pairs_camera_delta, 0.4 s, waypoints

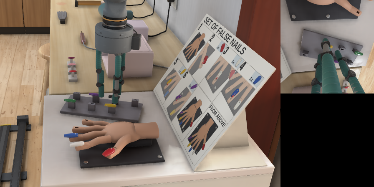R -81 0 1085, -7 89 45, -61 32 -73, 44. Camera 574, 6 -89 -46

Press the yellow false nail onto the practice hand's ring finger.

position x=-7 y=+8 z=+5 rotation rx=+0.2 ry=+0.5 rz=+0.0 grip=-14
